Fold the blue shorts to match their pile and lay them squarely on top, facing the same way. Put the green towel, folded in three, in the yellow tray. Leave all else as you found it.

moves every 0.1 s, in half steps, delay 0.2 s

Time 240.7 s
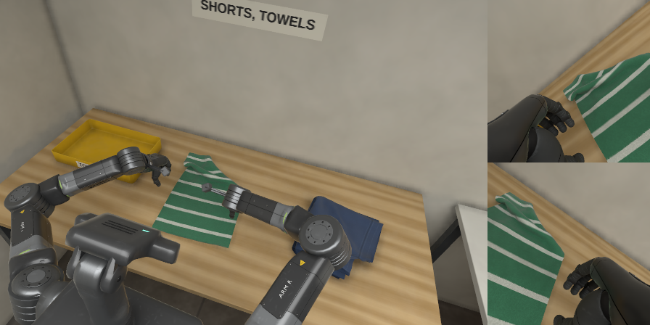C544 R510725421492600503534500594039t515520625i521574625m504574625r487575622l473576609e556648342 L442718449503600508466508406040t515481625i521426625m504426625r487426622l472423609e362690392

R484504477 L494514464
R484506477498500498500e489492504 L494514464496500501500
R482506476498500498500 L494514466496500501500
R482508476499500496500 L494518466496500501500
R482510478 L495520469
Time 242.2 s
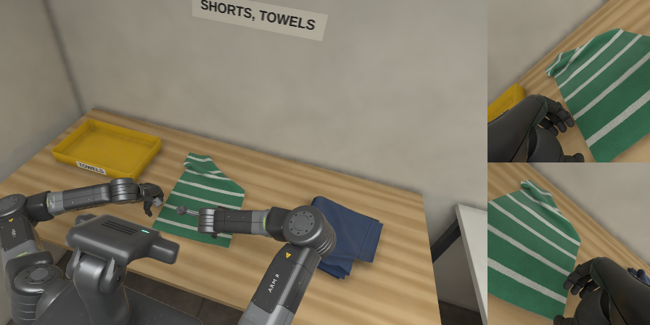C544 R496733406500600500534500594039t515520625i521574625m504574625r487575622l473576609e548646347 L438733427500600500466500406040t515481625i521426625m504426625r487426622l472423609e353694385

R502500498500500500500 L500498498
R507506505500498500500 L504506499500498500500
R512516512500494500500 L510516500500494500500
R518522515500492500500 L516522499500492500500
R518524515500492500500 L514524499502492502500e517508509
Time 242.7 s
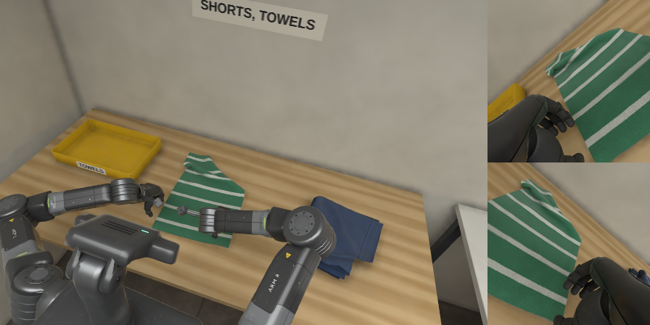C544 R497735408500600500532500595039t515520625i521574625m504574625r487575622l473576609e549648347 L439735427500600500468500405040t515481625i521426625m504426625r487426622l472423609e354695386

R516522515500492500500 L513522498502494500500
R512522512500494500500 L510520500500494500500
R511522508500496500500 L510520500500494500500
R511520508502496500500 L510520500
R509518508 L508518499500496500500
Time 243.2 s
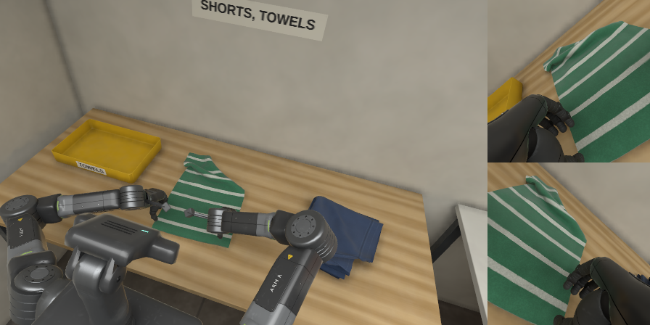C544 R501741411500600499526501597039t515520625i521574625m504574625r487575622l473576609e551652348 L441741427500600500474500404040t515481625i521426625m504426625r487426622l472423609e357697387

R505518505500498500500 L507518497
R504516501500498500500 L503516496
R502518498 L500518498
R502518498 L500518498
R500518498 L502518498
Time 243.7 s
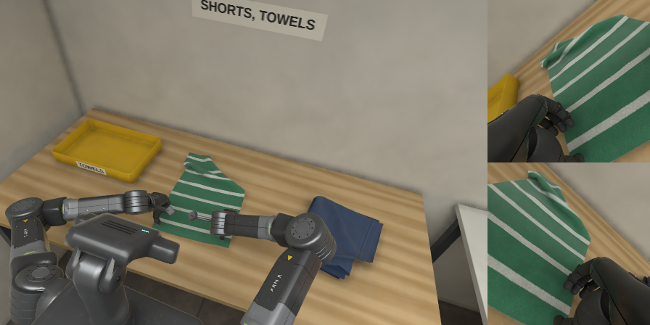C544 R502747413500600500524500597039t515520625i521574625m504574625r487575622l473576609e551657349 L443746428500600500476500403040t515481625i521426625m504426625r487426622l472423609e359701387

R500514498e495506505 L502514498
R500512498 L500510498
R500508498 L500508498
R500506498 L500506498
R500506498m500501500 L501506496
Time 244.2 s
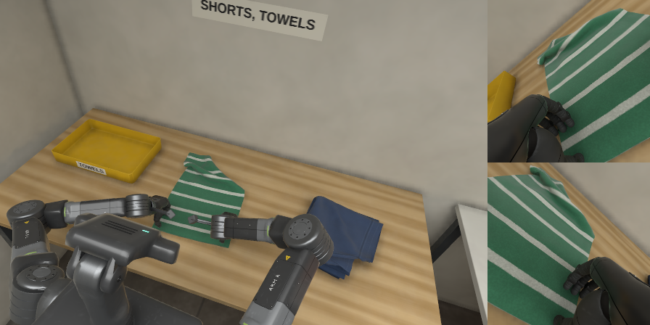C544 R502750413500600500524500597039t515520625i521574625m504574625r487575622l473576609e551659350 L443750428500600500476500403039t515481625i521426625m504426625r487426622l472423609e359703387

R500506498e508518499 Lm500499500
Re508518499 L500506498t500500499i499499500
Rt501499499i500501500
hold
Lt501499500m500499501
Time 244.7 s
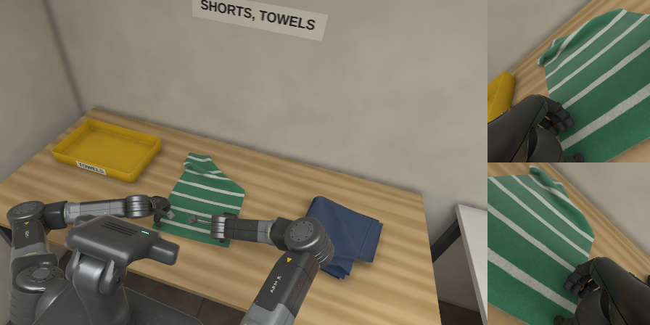C544 R502751413500600500524500597039t514519624i521574625m504574625r487575622l473576609e552661350 L443751428500600500476500403040t514481624i521426625m504426625r487426622l472423609e359703387

Rt501501500i500499500m500500501r500498500l500499500 Li500501500m500501501r500501500l500501500
R501506496502500500500t501506500i500497500m500499500r500494500l500495500 L498504498502500500500t501494500i500503500m500501500r500505500l500506500
R501504496t502515498i500493499m500497499 L499504496t501485498i500508499m500503499r500506500
R501504496502500498500t502525494i500487497m500494498r500496500l500496500 L499504496502500500500t502474493i500513497m500506498l500505500
R501504496502500498500t502525493i500486497m500492499r500497500l500497500 L501502496504500501500t502476493i500514497m500508499r500504500l500503500
R501502496t501512496i500491498r500496500l500496500 Lt501489497i500508498r500504500l500504500
